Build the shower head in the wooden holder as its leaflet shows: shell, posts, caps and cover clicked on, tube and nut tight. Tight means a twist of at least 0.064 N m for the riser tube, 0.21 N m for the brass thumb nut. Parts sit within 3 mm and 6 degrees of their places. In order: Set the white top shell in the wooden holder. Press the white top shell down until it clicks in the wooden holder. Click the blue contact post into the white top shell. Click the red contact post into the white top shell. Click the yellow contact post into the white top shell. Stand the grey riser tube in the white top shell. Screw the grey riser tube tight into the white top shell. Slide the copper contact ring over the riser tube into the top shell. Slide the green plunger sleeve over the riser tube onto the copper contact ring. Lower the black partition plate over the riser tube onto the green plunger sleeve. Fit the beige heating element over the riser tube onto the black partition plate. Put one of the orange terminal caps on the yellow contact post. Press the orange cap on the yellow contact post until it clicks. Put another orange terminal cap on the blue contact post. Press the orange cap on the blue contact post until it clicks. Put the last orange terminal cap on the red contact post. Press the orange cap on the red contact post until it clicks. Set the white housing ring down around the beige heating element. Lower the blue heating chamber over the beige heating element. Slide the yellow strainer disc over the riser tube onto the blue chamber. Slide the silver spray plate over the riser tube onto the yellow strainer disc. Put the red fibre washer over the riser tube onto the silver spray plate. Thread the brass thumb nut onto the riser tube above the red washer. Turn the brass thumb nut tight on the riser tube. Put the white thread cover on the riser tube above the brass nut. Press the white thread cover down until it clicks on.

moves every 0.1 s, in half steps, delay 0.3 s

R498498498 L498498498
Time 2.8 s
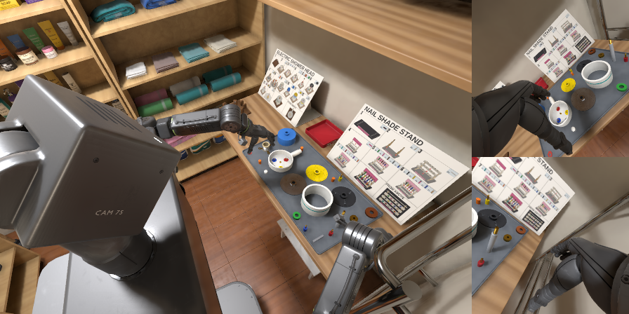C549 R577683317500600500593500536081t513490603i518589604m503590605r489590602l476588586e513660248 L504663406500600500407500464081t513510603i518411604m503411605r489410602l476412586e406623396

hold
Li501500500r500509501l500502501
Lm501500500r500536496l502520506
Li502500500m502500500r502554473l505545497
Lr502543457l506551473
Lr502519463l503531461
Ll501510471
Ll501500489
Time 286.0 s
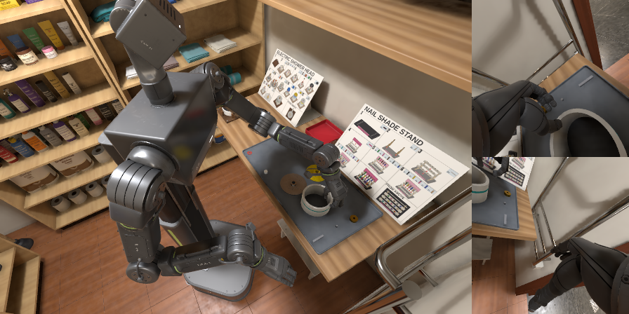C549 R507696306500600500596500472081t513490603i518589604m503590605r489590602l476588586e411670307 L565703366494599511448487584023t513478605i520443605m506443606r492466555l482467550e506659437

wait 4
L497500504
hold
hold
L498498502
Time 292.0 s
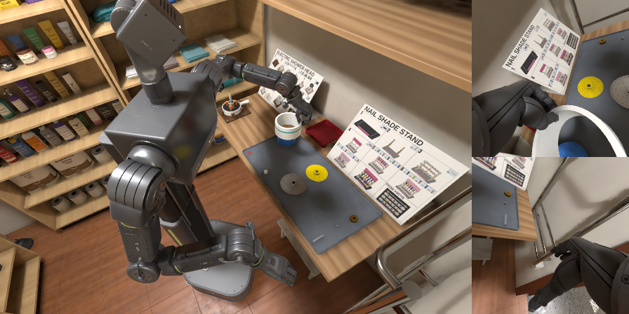C549 R507696306500600500596500472081t513490603i518589604m503590605r489590602l476588586e412671307 L551676454489599501402489519000t512467604i520455605m505454605r491465547l482465543e468626498

L432478633502458502500
L428480630502458502500
L425482628502458502500
L421484627502460502500
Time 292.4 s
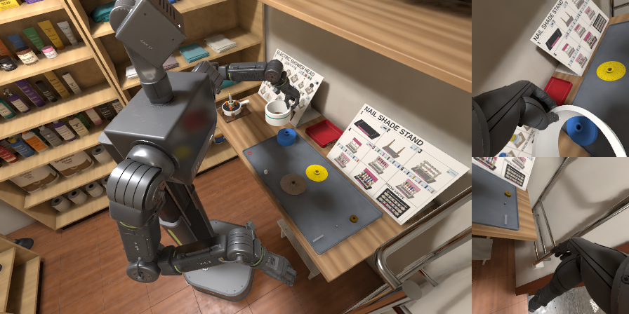C549 R507696306500600500596500472081t513490603i518589604m503590605r489590602l476588586e412671307 L540671480489599499401489492000t512467604i520455605m505454605r491465547l482465543e447632494

L417486624502460502500e440496480
L416488622502460500500e444494481
L414492620504458501500
L410494619502458500500
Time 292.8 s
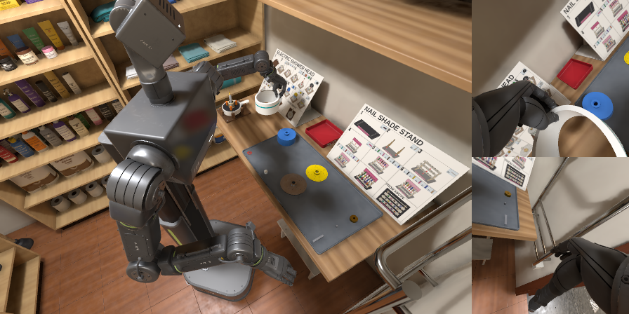C549 R507696306500600500596500472081t513490603i518589604m503590605r489590602l476588586e412671307 L529668498489599496405489472000t512467604i520455605m505454605r491465547l482465543e438633491

L406496617502458502500e467508478
L403500614502460502500
L401506610502460502500
L400512607502460502500
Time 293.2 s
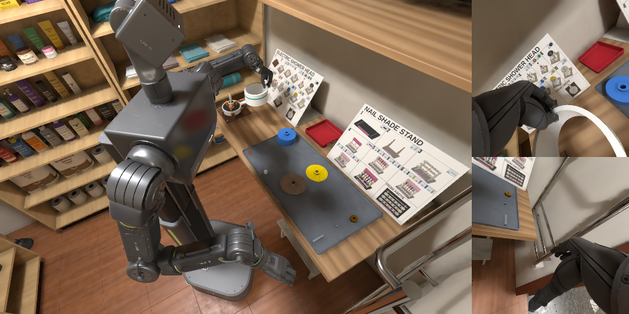C549 R507696306500600500596500472081t513490603i518589604m503590605r489590602l476588586e412671307 L516667519490599495414489451000t512467604i520455605m505454605r491465547l482465543e429632488

L396518605502460502500
L395526601502462500500
L395538597502462500500
L398554591502464502500e505516493
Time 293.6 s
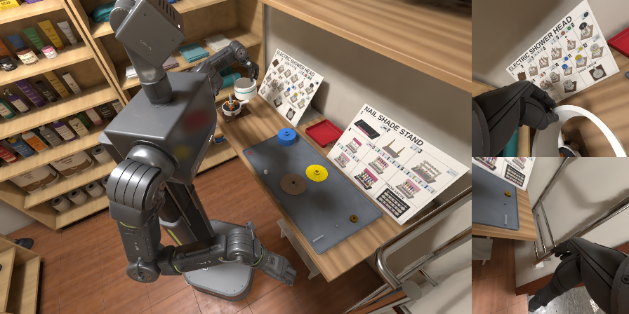C549 R507696306500600500596500472081t513490603i518589604m503590605r489590602l476588586e412671307 L500668537491599492427489433000t512467604i520455605m505454605r491465547l482465543e425634485

L411574577502470502500e520534489
L430600558502476502500
L454614535
L475612516502492502500
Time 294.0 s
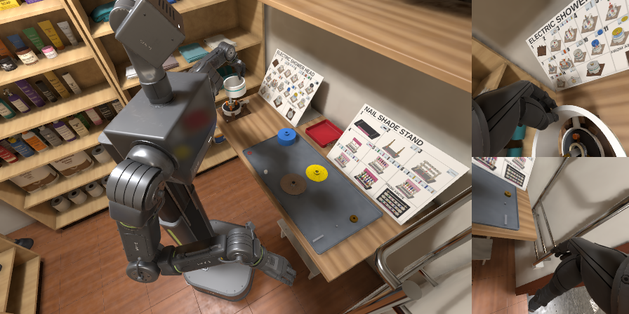C549 R507696306500600500596500472081t513490603i518589604m503590605r489590602l476588586e412671307 L482675556493599491445489417000t512467604i520455605m505454605r491465547l482465543e425636483

L487592504
L494564499
L496540497500498500500
L498518498
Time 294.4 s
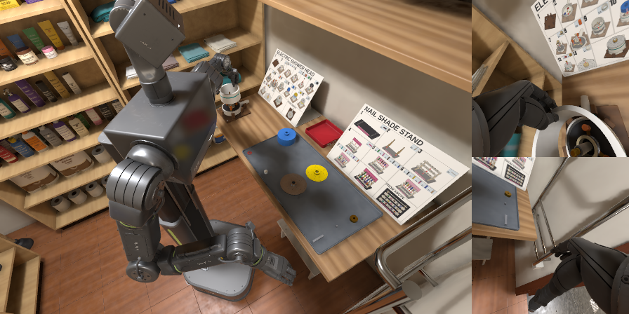C549 R507696306500600500596500472081t513490603i518589604m503590605r489590602l476588586e412671307 L474693562494599490452488413000t512467604i520455605m505454605r491465547l482465543e430642481

hold
hold
hold
hold
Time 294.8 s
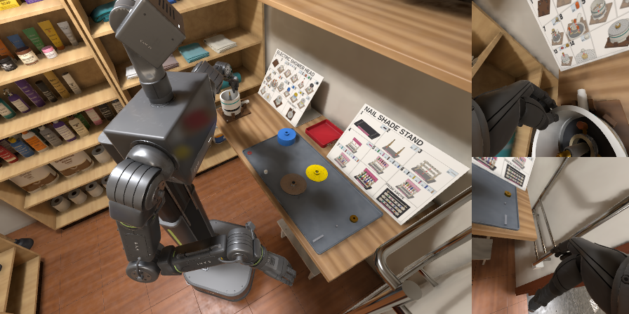C549 R507696306500600500596500472081t513490603i518589604m503590605r489590602l476588586e412671307 L474700562494599490453489413000t512467604i520455605m505454605r491465547l482465543e432644481

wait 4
L501496496
hold
L501496496
hold
hold
L503504496500500502500
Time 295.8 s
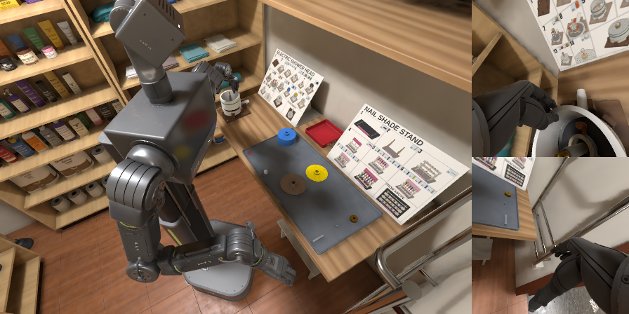C549 R507696306500600500596500472081t513490603i518589604m503590605r489590602l476588586e412671307 L474700562494599491453489413000t512467604i520455605m505454605r491465547l482465543e431644481

L503508494499500504500
L503508494
hold
hold
hold
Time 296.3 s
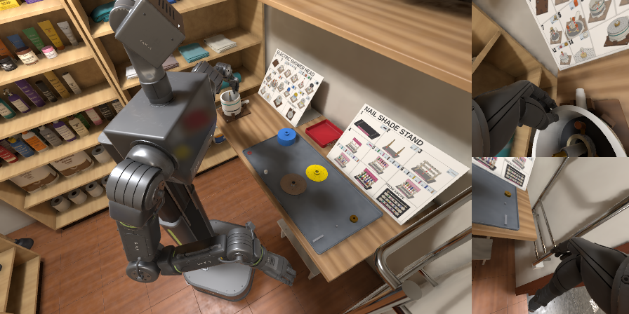C549 R507696306500600500596500472081t513490603i518589604m503590605r489590602l476588586e412671307 L474701562493599490453488413000t512467604i520455605m505454605r491465547l482465543e432644481

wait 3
L500498500
L500502502502502500500
L500504500
L500506500i495521488r500499500
hold
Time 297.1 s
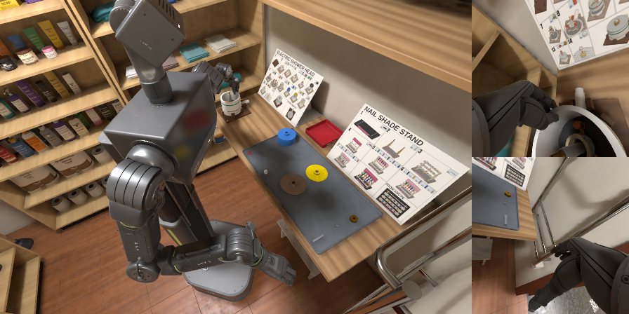C549 R507696306500600500596500472081t513490603i518589604m503590605r489590602l476588586e412671307 L474702562492599490453488413000t512467604i520455605m505454605r491465547l482465543e432644481

hold
hold
hold
hold
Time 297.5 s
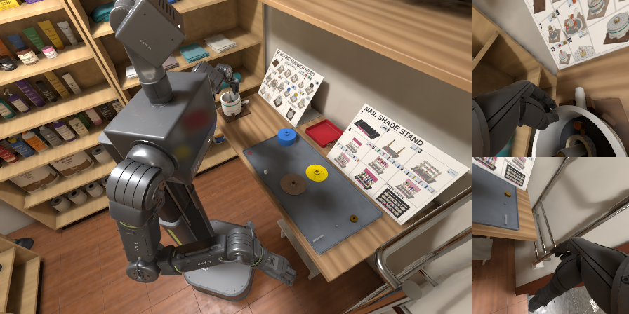C549 R507696306500600500596500472081t513490603i518589604m503590605r489590602l476588586e412671307 L474703562492599491452489413000t512467604i520455605m505455605r491464547l482465543e433645481

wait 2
L499498496t502479490i498511495m500510494
Lt499500500i500501500m500501500
Lt500501500i500499500m499499500
L500498498t500501500i499498500m499498500
Lt500501499i500498499m499498499
Lt500502500i500497500m500498500
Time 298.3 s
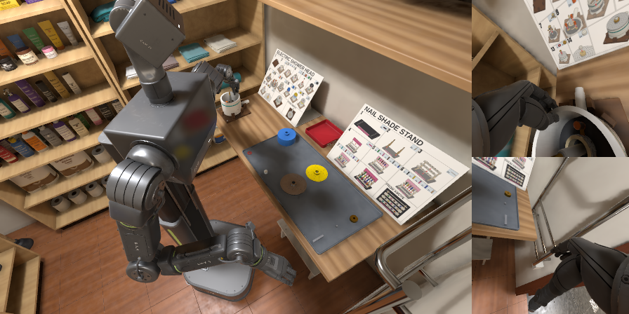C549 R507696306500600500596500472081t513490603i518589604m503590605r489590602l476588586e412671307 L474703562492599491452489413001t512468604i521455605m506454605r491464547l482465543e433645480

Lt500508500i500492500m500492500r500502502l500500501
Lt500507500r500502503l501502503
Lt500505500r500501506l500502504
Lr500501504l500501502
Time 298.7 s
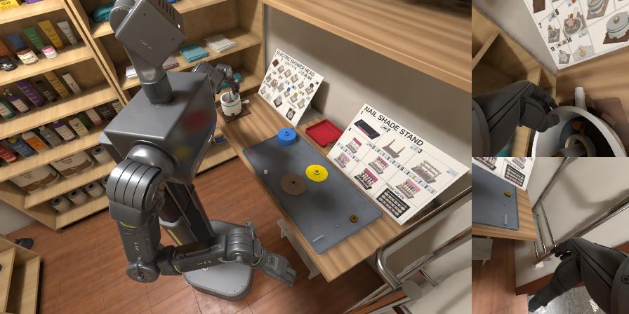C549 R507696306500600500596500472081t513490603i518589604m503590605r489590602l476588586e412671307 L474703562492599491452488413006t512471604i520452605m505452605r491464547l482465543e433645481

L500488498r500501503l500500501
L500468498r500500502l501500501
L511446483500506500500r500500502
L529432458502516498500l500500501
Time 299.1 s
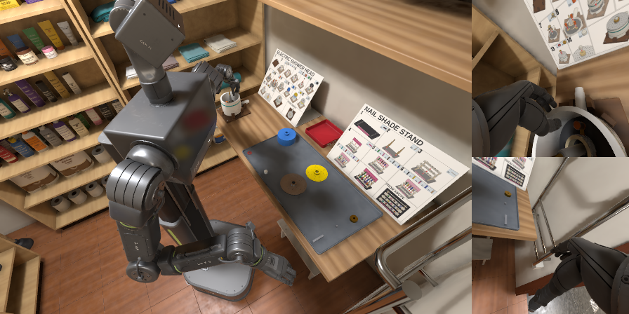C549 R507696306500600500596500472081t513490603i518589604m503590605r489590602l476588586e412671307 L474703562492599491452488413020t512477604i520445605m505444605r491466553l482467547e433645481

L554436426502530498500t500506500i500494500m500494500r500500501l500500501
L578450395503542496500t500508500i500491500m500491500l500500501
L597466374501550496500l500500501
L605480363501554494500l500500502
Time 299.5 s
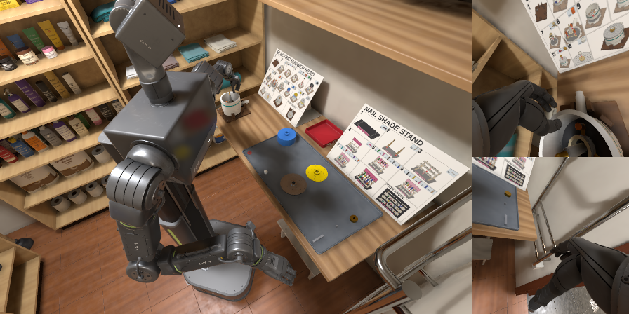C549 R507696306500600500596500472081t513490603i518589604m503590605r489590602l476588586e412671307 L477694559492599493448489415021t512478604i520445605m505444605r492467555l482467548e428643479

L608492359501558494500
L610500358501558494500
L610506358499558494500
L610512360499558494500
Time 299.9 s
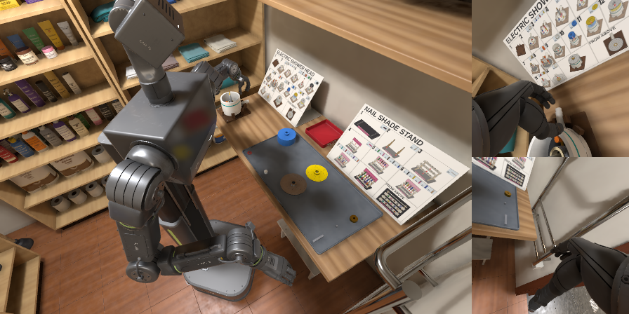C549 R507696306500600500596500472081t513490603i518589604m503590605r489590602l476588586e412671307 L491689542492600496429492430037t512485604i520436605m505435605r492466555l482467549e424645475

L608516359499558494500
L608520359499558494500
L607526361497558493500
L605532363497558493500
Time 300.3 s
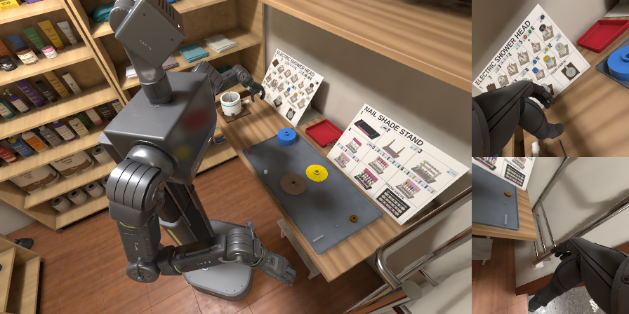C549 R507696306500600500596500472081t513490603i518589604m503590605r489590602l476588586e412671307 L511690516494600500408495461038t512485604i520436605m505435605r492466555l482467550e427649473

L598536372497554493500
L585540388497548493500
L567542411497536495500
L544542438499526496500
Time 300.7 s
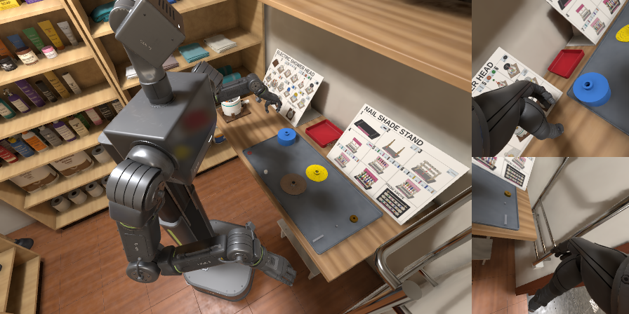C549 R507696306500600500596500472081t513490603i518589604m503590605r489590602l476588586e412671307 L527694496497600501401497488038t512485604i520436605m505435605r492466555l482467550e434651475

L526532464
L511518482
hold
hold
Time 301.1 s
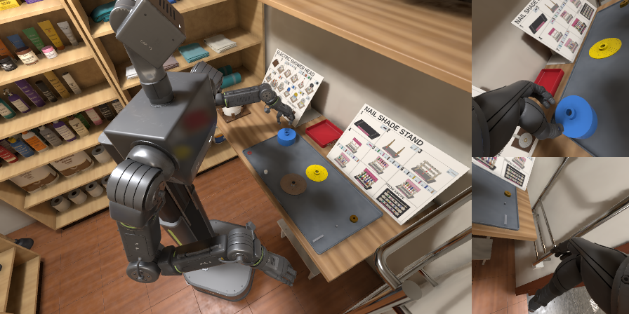C549 R507696306500600500596500472081t513490603i518589604m503590605r489590602l476588586e412671307 L539701480499600501401499512038t512485604i520436605m505435605r492466555l482467550e443655475

hold
hold
hold
hold
hold
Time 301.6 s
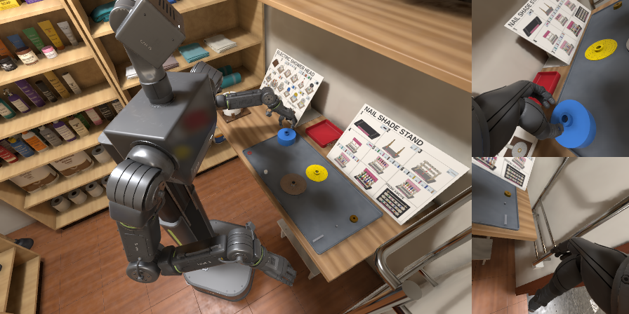C549 R507696306500600500596500472081t513490603i518589604m503590605r489590602l476588586e412671307 L541704478500600500401500514038t512485604i520436605m505435605r492466555l482467550e445656475

L498500500
hold
L498500500
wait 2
L500516500500502500500
L500534498
L502548498
L500552498500500500500
L500544498
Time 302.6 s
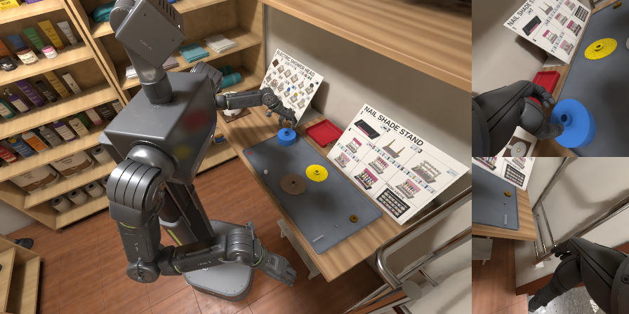C549 R507696306500600500596500472081t513490603i518589604m503590605r489590602l476588586e412671307 L541706478500600500401500515038t512485604i520436605m505435605r492466555l482467550e445656475

L498534498
hold
L498508500
hold
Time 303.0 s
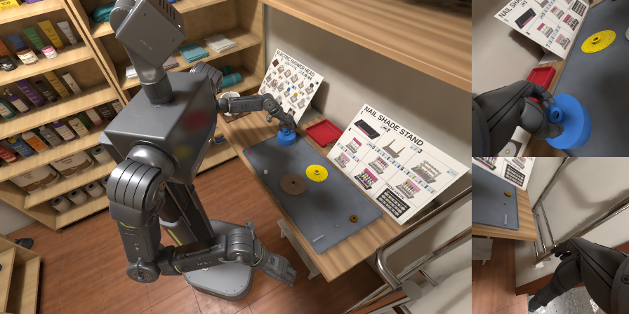C549 R507696306500600500596500472081t513490603i518589604m503590605r489590602l476588586e412671307 L541714478500600500401500515038t512485604i520436605m505435605r492466555l482467550e446658473

Lt501497500i500502500m500503500
Lt501495500i500505500m500505500
Lm500505500
Lt500496500i500504500m500505500
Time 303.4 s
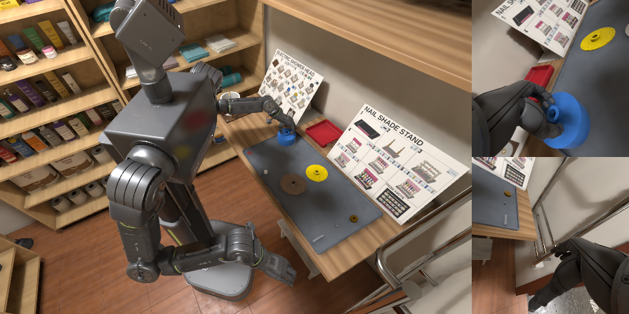C549 R507696306500600500596500472081t513490603i518589604m503590605r489590602l476588586e412671307 L541716478500600500401500515037t512485604i520436605m505435605r492466555l482467550e447658473

Lt500497500i500504500m500505500
Lt500497500i500504500m500505500
Lt500497500i500504500m501500500
Lt500499500i500504500
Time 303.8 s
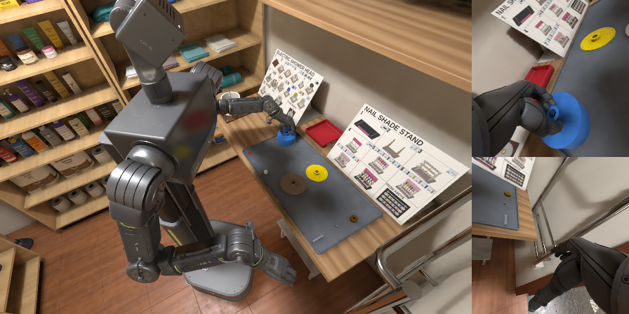C549 R507696306500600500596500472081t513490603i518589604m503590605r489590602l476588586e412671307 L541716478500600500401500515026t513480604i520442605m505442605r492466555l482467550e447658473

Lt500501500i500505500
Lt500496499i499501499m500504499l501500499
Lt500495499r500500498l501500498
Lt500494499
Li500502500r500500497l500500498
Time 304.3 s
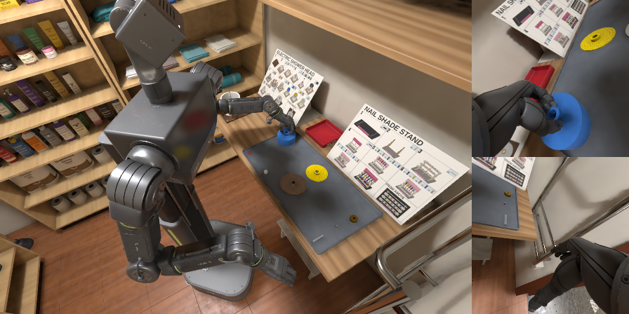C549 R507696306500600500596500472081t513490603i518589604m503590605r489590602l476588586e412671307 L541715478500600500401500515023t513480604i521446606m506442605r492466555l482467550e447658473

Ll500500498
Lr500499498
Ll500499499
hold
L498490500
L496476501500498500500
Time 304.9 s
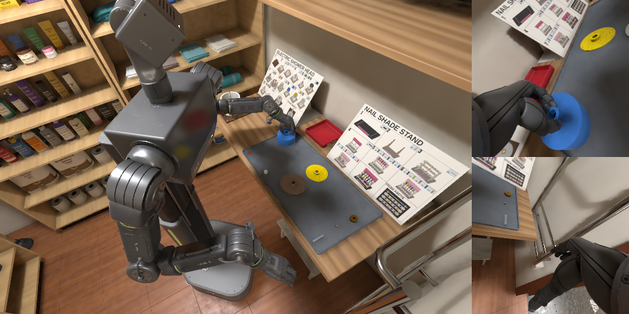C549 R507696306500600500596500472081t513490603i518589604m503590605r489590602l476588586e412671307 L541715478500600500401500515022t513478604i520445605m506444605r492466551l482467547e447658473

L486454512500494500500
L471436528500486500500
L448422548500476500500
L426416569500466500500t500494499m499504499r500500499l500500499
L407416588500458500500t500493499i499503499
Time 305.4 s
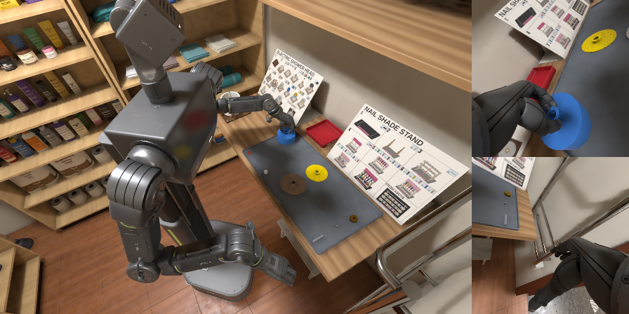C549 R507696306500600500596500472081t513490603i518589604m503590605r489590602l476588586e412671307 L541712479500600500401500514022t513478604i520445605m506444605r492466551l482466547e445657473

L397418599500452500500r500499498e418472483
L390424604502448500500l500500499
L388430606502448500500
L386434607502446502500
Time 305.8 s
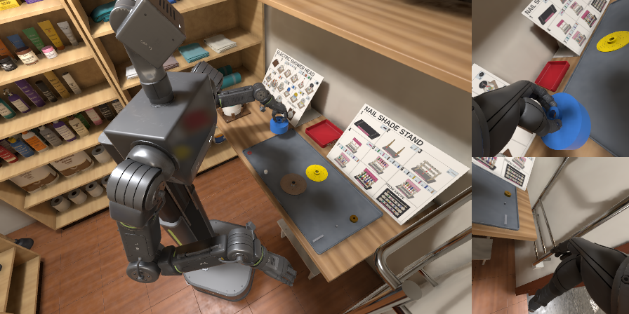C549 R507696306500600500596500472081t513490603i518589604m503590605r489590602l476588586e412671307 L528697491500600500400500493021t513478604i520445605m505444605r492466550l482466546e431651473

L385438609500446502500
L383442611500444502500
L383446611502444500500
L381450612502444500500
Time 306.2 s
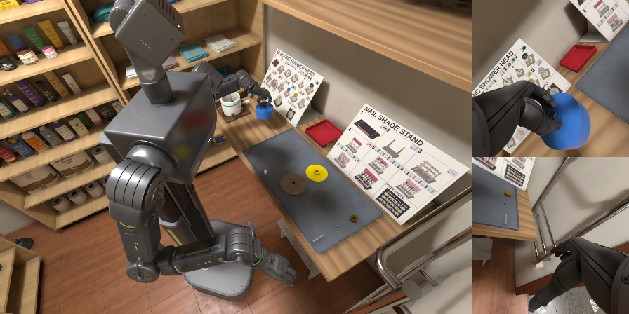C549 R507696306500600500596500472081t513490603i518589604m503590605r489590602l476588586e412671307 L512687507501600500405501467021t513478605i520445605m505444605r492465549l482466545e422648470

L379454612502444500500
L381462609500444500500
L386470603502448502500
L400484591502454502500e506506503
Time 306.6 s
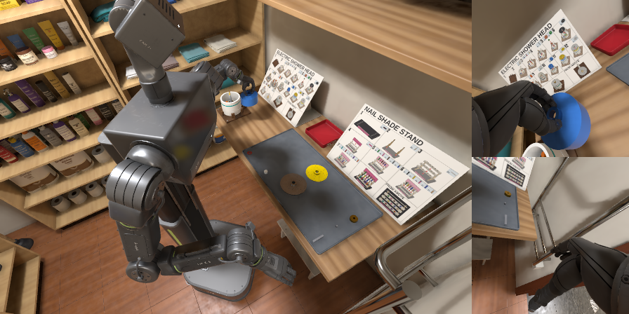C549 R507696306500600500596500472081t513490603i518589604m503590605r489590602l476588586e412671307 L490677528500600500423500436021t513478605i520445605m505444605r492465549l482466545e414642468

L420500572502462502500e516520499
L444514548500472500500
L467522527
L486520512
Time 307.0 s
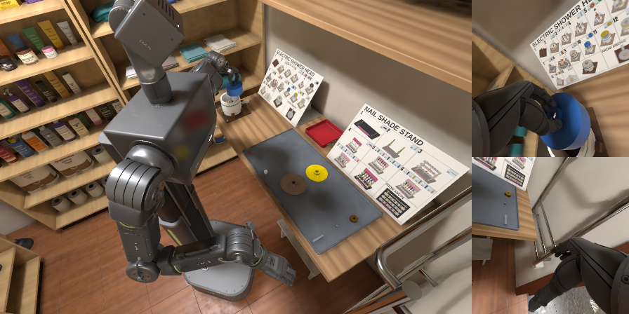C549 R507696306500600500596500472081t513490603i518589604m503590605r489590602l476588586e412671307 L474672543500600500442500419021t513478605i520445605m505444605r492465549l482466545e412640469

hold
hold
hold
hold
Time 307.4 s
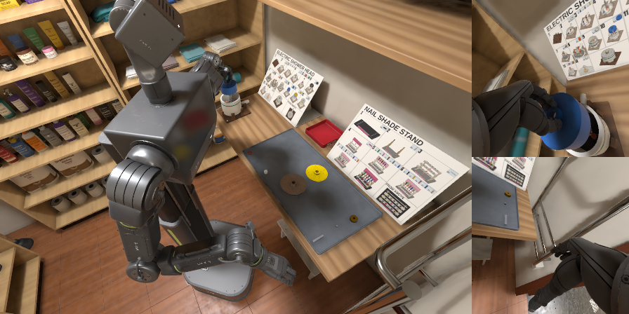C549 R507696306500600500596500472081t513490603i518589604m503590605r489590602l476588586e412671307 L467675550500600500452500412021t513478605i520445605m505444605r492465549l482466545e415643468

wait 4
Lt499493498m500505498
L501498496
hold
hold
hold
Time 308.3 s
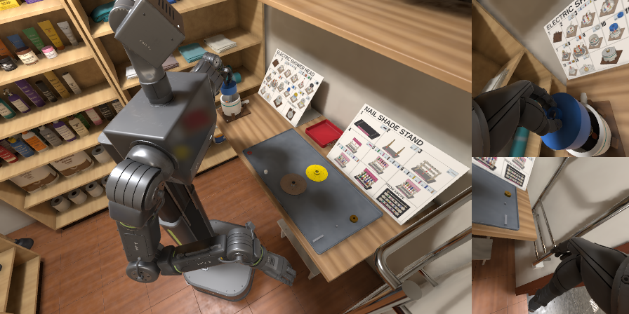C549 R507696306500600500596500472081t513490603i518589604m503590605r489590602l476588586e412671307 L467676550500600500452500412021t513478605i520445605m505444605r492465549l482466545e415644468

L503506496502500502500
L505518495
L505540495502498502500
L503556496
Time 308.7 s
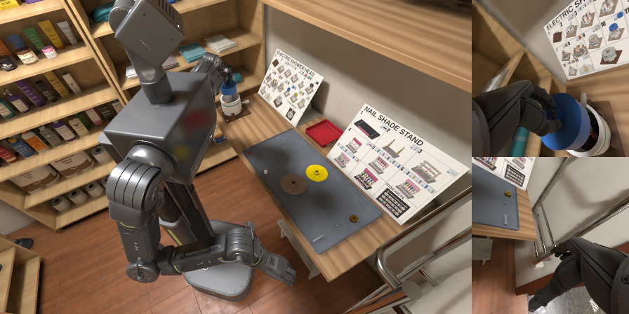C549 R507696306500600500596500472081t513490603i518589604m503590605r489590602l476588586e412671307 L467676550500600500452500412021t512478604i520446605m505444605r492465549l482466545e415644468

L500558498
L500552498
L500546498
L500546498
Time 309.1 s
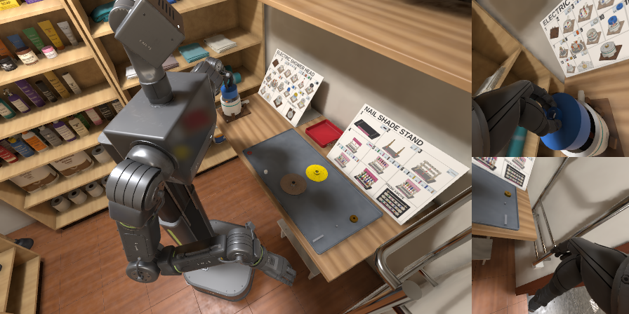C549 R507696306500600500596500472081t513490603i518589604m503590605r489590602l476588586e412671307 L467684550499600501453500412021t512478604i520446605m505444605r492465549l482466545e417647466

L498548498
L501550496
L500552498
L501554496
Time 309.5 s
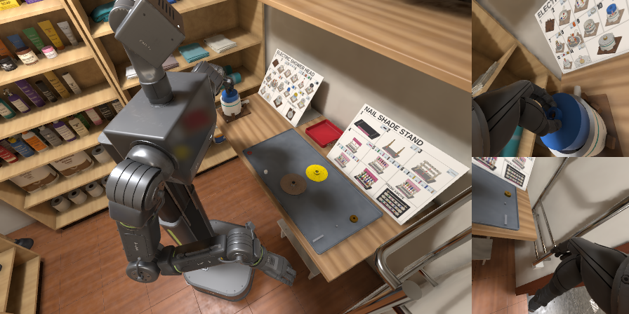C549 R507696306500600500596500472081t513490603i518589604m503590605r489590602l476588586e412671307 L467692550499600501453500412021t512478604i520446605m505444605r492465549l482466545e418649465

L500546498
L500532498
L500518498
hold
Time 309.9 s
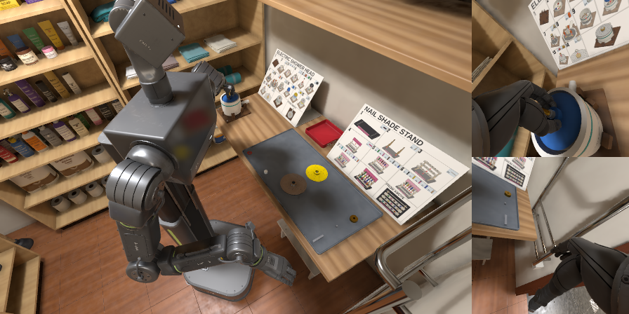C549 R507696306500600500596500472081t513490603i518589604m503590605r489590602l476588586e412671307 L467701550499600501453500412021t512478604i520446605m505444605r492465549l482466545e420652464

Lt500495499i500501500m500503499
hold
Lr500500501
Ll501500501
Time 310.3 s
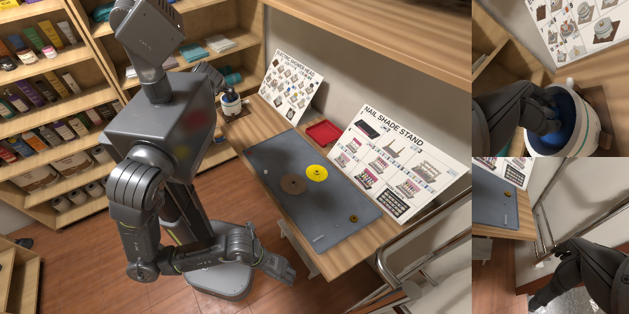C549 R507696306500600500596500472081t513490603i518589604m503590605r489590602l476588586e412671307 L467704550499600501453500412021t512478604i520445605m505444605r492465549l482466545e422653464

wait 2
Lt500498500i500501500m500502500
Lt500499500i499500500m500501500l500500499
Lt500501500i500499500m500499500
Lt500501500i500498500m500498500
Lt500502500i500497500m500497500
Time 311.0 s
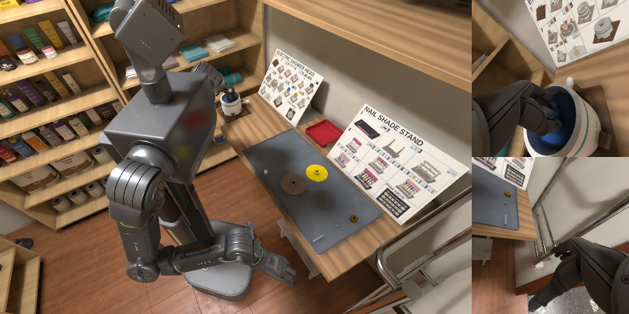C549 R507696306500600500596500472081t513490603i518589604m503590605r489590602l476588586e412671307 L467704550499600501453500412022t512479605i520445605m505443606r492465550l482466546e422653464

Lt500503500i500497500m500497500
Lt500504500i500495500m500496500r500500501l500500501
Lt501503500r500500502l500500502
Ll500500503
Lr500500502
L500488498
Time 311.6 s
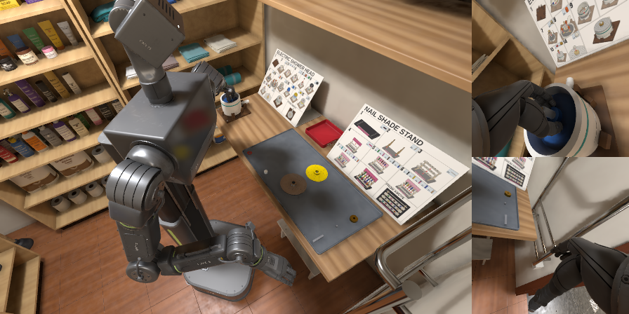C549 R507696306500600500596500472081t513490603i518589604m503590605r489590602l476588586e412671307 L467704550499600501453500412031t511483605i520440605m505439606r492465551l482466545e422653464

L500468498r500500502l500500501
L500438498l500500501
L503404496500502500500
L526394480500510500500r500501501
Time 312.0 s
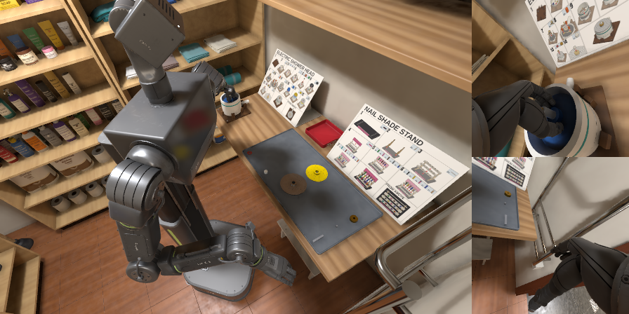C549 R507696306500600500596500472081t513490603i518589604m503590605r489590602l476588586e412671307 L467702550499600501453500412033t512484605i520438605m505437606r492465553l482466548e421652464

L564408452500526500500
L601438423500540500500t500502500i500497500m500498499
L623468402498550500500r500501501
L631490391498556500500
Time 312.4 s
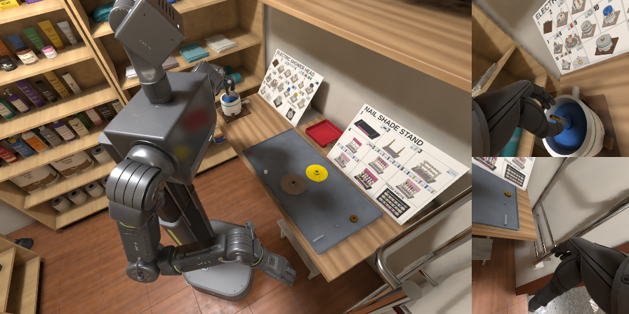C549 R507696306500600500596500472081t513490603i518589604m503590605r489590602l476588586e412671307 L469689548499600501450500413033t512484605i520438605m505437606r492465555l482466549e418649465

L632502385498558500500
L630510383498558498500l501501501
L627514379498558498500
L623518376498558498500
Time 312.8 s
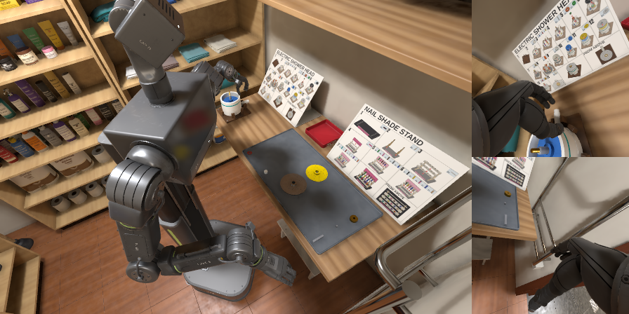C549 R507696306500600500596500472081t513490603i518589604m503590605r489590602l476588586e412671307 L492683530498600502425500433038t512485605i520435605m505436605r492466556l482466549e419649467

L620520371498558500500
L616524369498558500500
L613526366498560500500
L609528364498560498500
